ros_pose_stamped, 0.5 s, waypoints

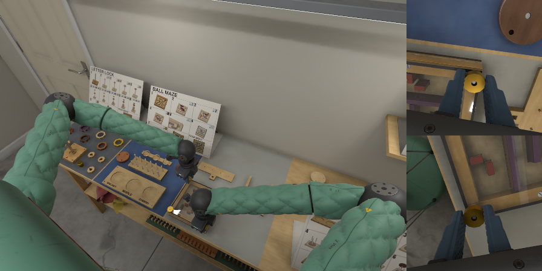R 464 -11 56, 0 0 -100, 100 -3 0, 24. L 631 159 56, 0 0 -100, 100 -8 0, 24. Base. Camera 148 -209 989, 59 34 -73, 47 -88 -4
right_pose: {position: {x: 0.4641, y: -0.0110, z: 0.0562}, orientation: {x: -0.719, y: -0.695, z: 0.000, w: 0.000}}
right_gripper: {position: 0.0238}
left_pose: {position: {x: 0.6312, y: 0.1585, z: 0.0561}, orientation: {x: -0.735, y: -0.678, z: 0.002, w: 0.001}}
left_gripper: {position: 0.0238}
base: {forward: 0.0000, left: 0.0000, turn_left: 0.000}

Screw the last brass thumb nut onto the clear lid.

right_pose: {position: {x: 0.4642, y: -0.0105, z: 0.0532}, orientation: {x: -0.812, y: -0.583, z: 0.001, w: 0.000}}
right_gripper: {position: 0.0002}
left_pose: {position: {x: 0.6313, y: 0.1583, z: 0.0529}, orientation: {x: -0.827, y: -0.562, z: -0.002, w: 0.000}}
left_gripper: {position: 0.0003}
